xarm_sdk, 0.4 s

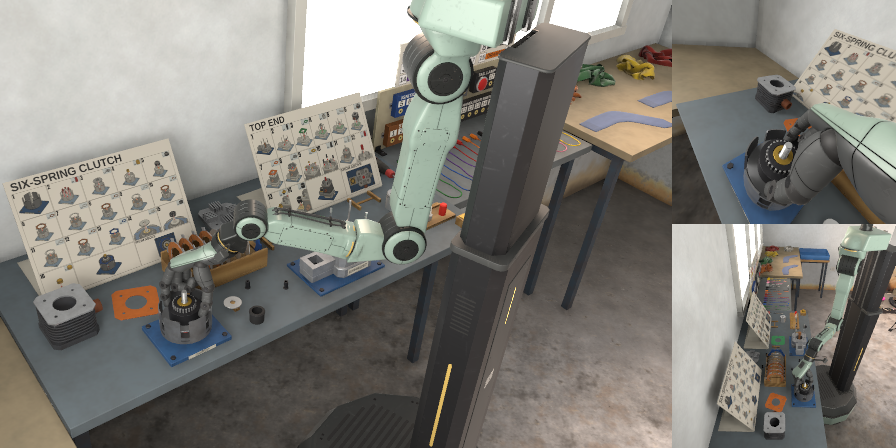R 443 346 89, -10 31 -95, 98 21 -3, 46, tips 20 12 148, 21 101 150, 8 52 84, -13 49 73. Base. Camera -424 1202 1178, 41 -71 -58, -84 -54 8
arm.set_servo_cartesian([442.8, 346.1, 89.0, -178.0, -18.7, 101.3])
arm.set_gripper_position(336)
arm.move_thumb(19.5, 11.7, 148.5)
arm.move_index(20.6, 100.6, 149.8)
arm.move_middle(8.3, 52.0, 84.0)
arm.move_ring(-13.4, 49.4, 73.3)
base.move(0.0, 0.0, 0.0)

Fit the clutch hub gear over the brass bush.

arm.set_servo_cartesian([442.5, 343.9, 85.8, -176.9, -18.6, 100.8])
arm.set_gripper_position(432)
arm.move_thumb(19.5, 3.7, 148.5)
arm.move_index(19.6, 110.6, 148.8)
arm.move_middle(8.3, 52.0, 89.0)
arm.move_ring(-13.3, 48.5, 79.0)
base.move(0.1, 0.0, 0.0)
